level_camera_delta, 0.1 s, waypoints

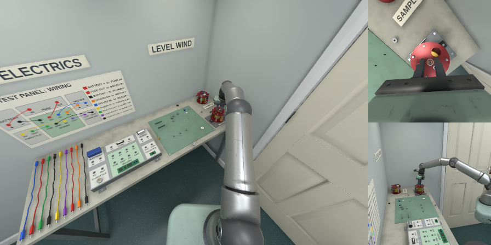R 277 616 757, 2 98 20, 99 0 -10, 25. Head 2 45. Camera 719, 0 71 70, 100 0 0

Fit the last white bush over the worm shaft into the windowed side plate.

R470480508500500500499 E498499
